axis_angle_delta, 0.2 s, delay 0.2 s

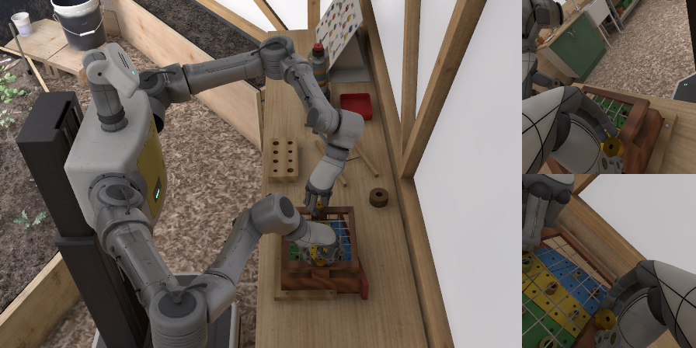R 560 -235 138, -1 -2 -100, 98 17 -1, 28, tips 15 29 133, 26 73 136, 7 72 135, -11 46 61. L 567 -49 140, 1 2 -100, 56 83 2, 27, tips 15 -29 134, 25 -72 135, 7 -73 135, -12 -46 60. Base. Camera 517 -1117 1268, -7 73 -69, 100 3 -7

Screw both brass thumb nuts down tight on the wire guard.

right position: 0.1 -0.2 0.1; rotation: 0.02 0.00 1.00 44.1; gripper: 3.0; thumb: 0.0 -0.1 0.1; index: 0.0 0.1 -0.1; middle: 0.0 0.2 0.0; ring: 0.0 -0.1 0.6
left position: 0.0 0.1 0.1; rotation: -0.02 -0.01 1.00 45.2; gripper: 2.9; thumb: 0.0 0.0 0.0; index: 0.0 -0.1 0.0; middle: 0.0 -0.1 0.0; ring: 0.1 0.3 0.8
base: 0.0 0.0 0.0
